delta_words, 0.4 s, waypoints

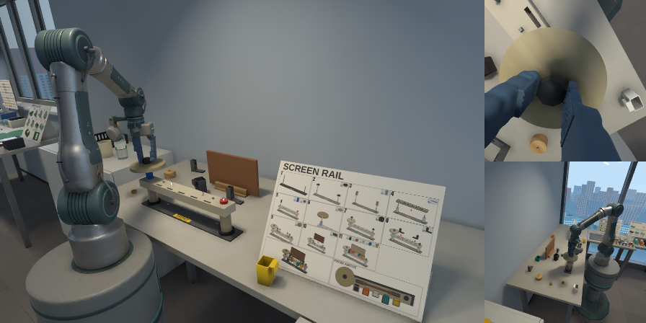R -426 391 1190, 0 100 -1, -100 0 4, 32. Base. Camera 588, -2 34 94, 100 7 0

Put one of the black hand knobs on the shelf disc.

R right 8 down 2 away 13 cw 57 close 9 B500500500
